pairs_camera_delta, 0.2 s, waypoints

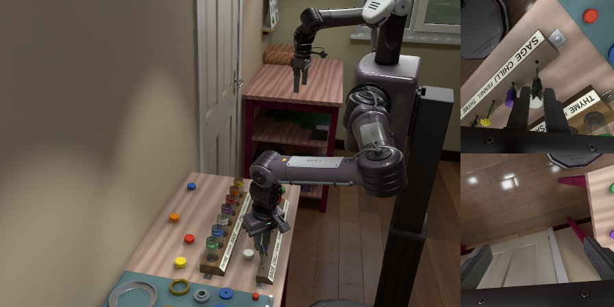R 293 -283 1804, -1 90 45, -41 40 -82, 110. L 91 266 1263, -2 81 58, -89 25 -38, 16. Base. Camera 912, 1 -90 -44

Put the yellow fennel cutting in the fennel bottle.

R: position x=+1 y=+0 z=+0 rotation rx=+0.0 ry=+0.0 rz=+0.0 | L: position x=-25 y=-39 z=+17 rotation rx=-0.1 ry=+0.2 rz=+0.6 grip=-3 | base forward=+0 left=+0 turn_left=+0.0
